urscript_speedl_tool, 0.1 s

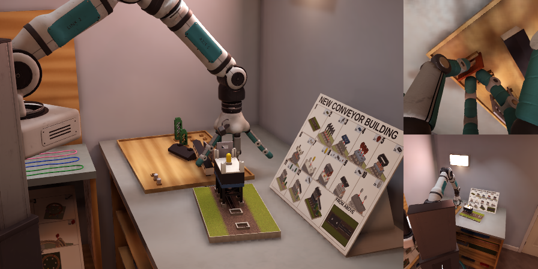R 78 609 1675, -1 100 0, -30 0 95, 15, tips 0 -15 147, 113 -36 129, 9 12 147, -9 13 146, -109 -35 133. Base. Camera 661, -1 30 95, 100 2 0

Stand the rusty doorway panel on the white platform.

speedl(in_tool([0.000, 0.000, 0.000, 0.00, 0.00, 0.00]), a=5)
rq_move(231)
set_thumb([0.000, 0.000, 0.000])
set_index([0.000, 0.000, 0.000])
set_middle([0.000, 0.000, 0.000])
set_ring([0.000, 0.000, 0.000])
set_little([-0.017, 0.000, -0.017])
set_base([0.000, 0.000, 0.00])
